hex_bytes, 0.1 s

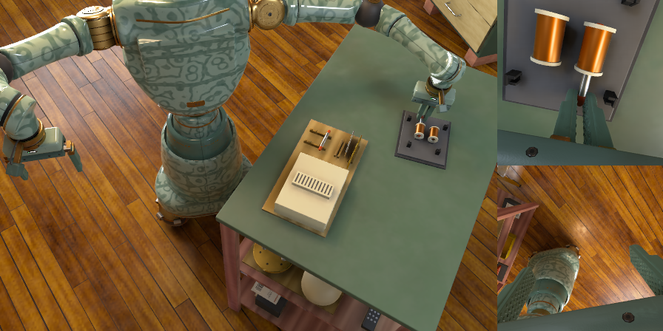R -443 864 551, 0 100 0, -98 0 -19, 110. L 558 1092 903, 0 100 -1, -95 1 32, 9. Base. Camera 2014, 1 84 55, 100 -1 0

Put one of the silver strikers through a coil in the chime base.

8008008008008008000008487FC803800800800EC3800800800
